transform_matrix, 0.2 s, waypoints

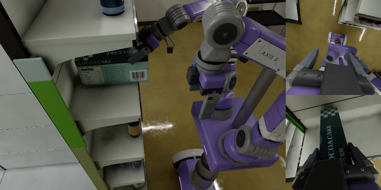R 474 -159 498, 79 0 -61, 0 -100 0, 94. L 294 160 545, 0 0 -100, 0 -100 0, 94. Camera 469 494 950, -4 -68 -74, -100 9 -3
right matrix: 0.609 0.000 0.793 0.474 0.000 -1.000 0.000 -0.159 0.793 0.000 -0.609 0.498; gripper: 0.094
left matrix: 1.000 0.000 0.002 0.294 0.000 -1.000 -0.002 0.160 0.002 0.002 -1.000 0.545; gripper: 0.094

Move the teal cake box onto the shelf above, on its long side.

right matrix: 0.610 0.000 0.792 0.428 0.000 -1.000 0.000 -0.159 0.792 0.000 -0.610 0.516
left matrix: 1.000 0.000 0.003 0.293 0.000 -1.000 -0.001 0.160 0.003 0.001 -1.000 0.545
